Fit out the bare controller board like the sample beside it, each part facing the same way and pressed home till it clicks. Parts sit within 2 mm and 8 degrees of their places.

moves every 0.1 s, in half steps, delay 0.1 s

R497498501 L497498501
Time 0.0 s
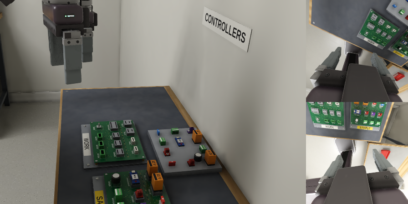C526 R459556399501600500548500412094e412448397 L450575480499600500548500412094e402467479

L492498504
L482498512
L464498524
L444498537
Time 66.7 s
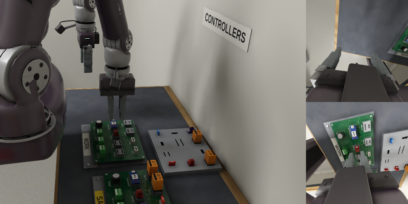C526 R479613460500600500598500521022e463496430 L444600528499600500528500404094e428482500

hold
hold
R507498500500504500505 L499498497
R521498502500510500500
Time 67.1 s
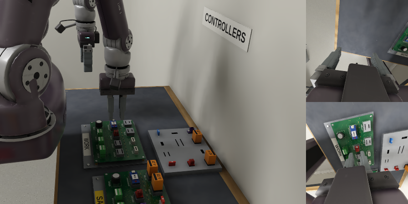C526 R479613460500600500598500521023e463496430 L444600528499600500528500404094e428482500

R540498508500524500500
R557498512501542498500
R576500515501562498500
R589500519501574498500
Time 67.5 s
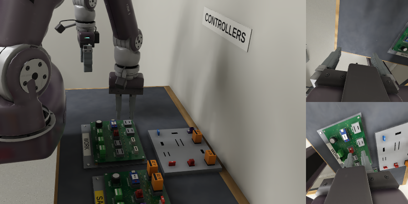C526 R487613462500600500600500503027e467497430 L445600528499600500528500404094e428482500

R595500520501578498500
R596498522501578498500
R596500522499580497500
R595502520499578497500
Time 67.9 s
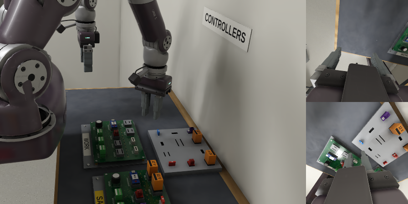C526 R507613467499600500586501448027e478504431 L445600528499600500528500404094e428482500

R595506520501578498500
R593510519501576498500
R579518515499564497500
R560522511499548497500
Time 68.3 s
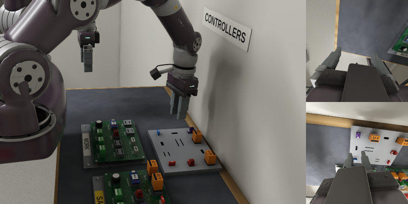C526 R528615472499600500543500410027e489515433 L445600528499600500528500404094e428482500

R536522507501528498500
R515518503501510498500
R504510501
R500502500501500498500
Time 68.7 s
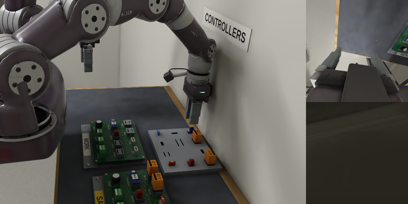C526 R537619474499600499521500402027e494524434 L445600528499600500528500404094e427482500

hold
hold
hold
R498510499
R498522499
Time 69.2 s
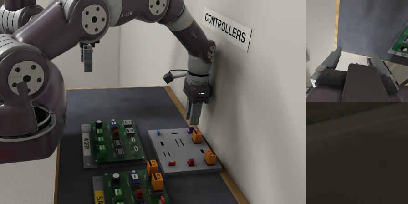C526 R537620474500600500520500402027e494525435 L445600528499600500528500404094e428482500

R498530496
R499528497
R499524497
R498516499
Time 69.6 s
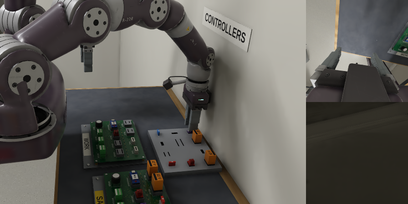C526 R537627474500600500520500402027e495530436 L445600528499600500528500404094e428482500

hold
hold
R499498497501500498473
hold
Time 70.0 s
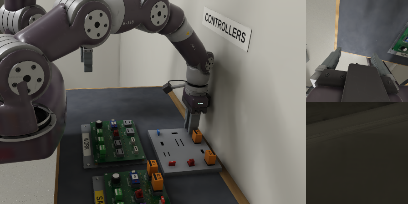C526 R537628474500600500520500402027e496531436 L445600528499600500528500404094e428482500

hold
hold
hold
hold
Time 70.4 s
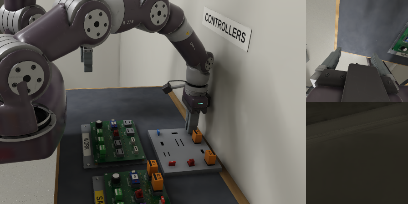C526 R537628474500600500520500402011e495530436 L445600528499600500528500404094e428482500

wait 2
R498490499
R495480497500502500500
R484470492500510500500
R470464484500524500500
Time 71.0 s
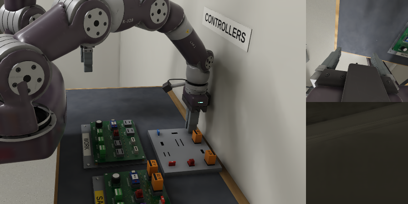C526 R537627474500600500520500402011e495529435 L445600528499600500528500404094e428482500

R443470474500548500500
R419478462499568502500
R405486458499578502500
R399492456499584502500
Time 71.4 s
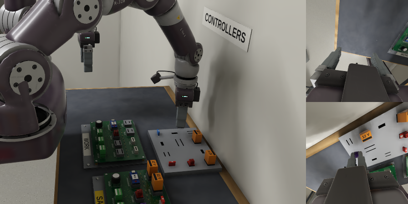C526 R526621469501600500487500401011e489516433 L445600528499600500528500404094e428482500

R398496455500584500500
R397496452500586500500
R399498453499586502500
R400500455499582502500
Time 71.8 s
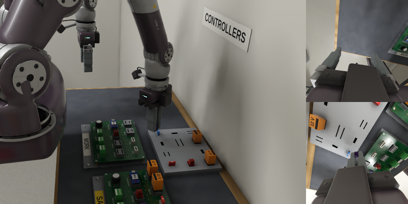C526 R504620460501600501431501428011e478505430 L445600528499600500528500404094e428482500

R411502460499572502500
R426504467499558502500
R448506477500534500500
R470506484500512500500
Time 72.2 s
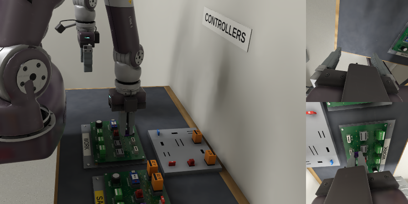C526 R485621451500600500404500474011e469500428 L445600528499600500528500404094e428482500

R486504493
hold
hold
R499498497
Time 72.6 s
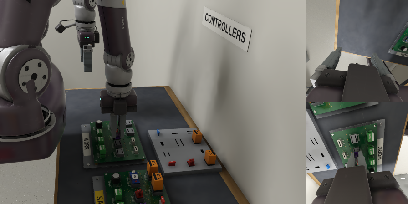C526 R481622450500600500402500479011e467499429 L445600528499600500528500404094e428482500

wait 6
R499504497
R499508497
R499508497
R499508497
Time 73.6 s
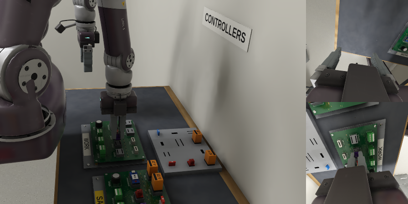C526 R481623450500600500402500479011e468501429 L445600528499600500528500404094e428482500

R499512497
R499514497
R498514496
R498514496
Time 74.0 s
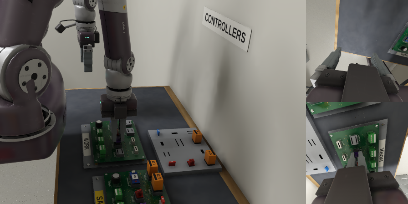C526 R481625450501600500402501479011e469502430 L445600528499600500528500404094e428482500

R498514496
hold
hold
R498516496
R498520496
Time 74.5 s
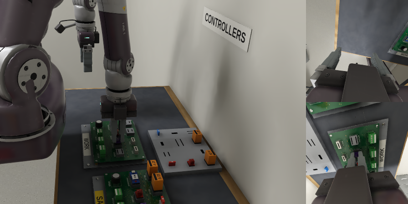C526 R481625450501600500402501479011e469503431 L444600528499600500528500404094e428482500

R498520496
R498520496
R498522496
R498520496
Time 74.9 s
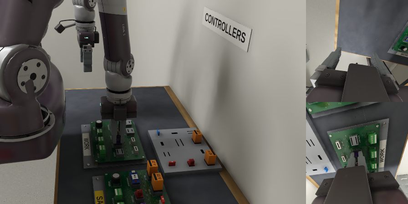C526 R481626450501600500402501479011e469503431 L444600528499600500528500404094e428482500

R498510496
R499500497
R499498497
hold
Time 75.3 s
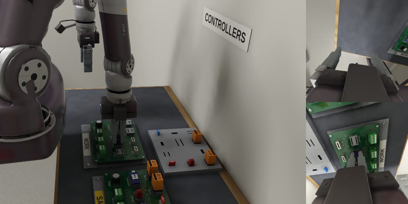C526 R481626450501600500402500479011e469503431 L445600528499600500528500404094e428482500

hold
hold
R499496497500500500511
hold
hold
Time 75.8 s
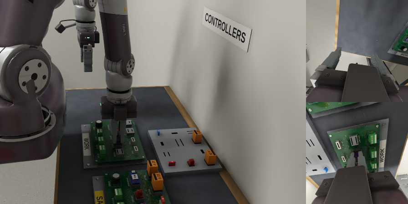C526 R481626450500600500402500479019e469503431 L445600528499600500528500404094e428482500

hold
R498498499
R498488499
R501476498
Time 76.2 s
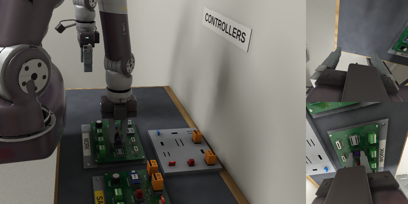C526 R481624450500600500402500479022e468502430 L445600528499600500528500404094e428482500

R512468493
R525466488
R551474479
R572482472500500500505
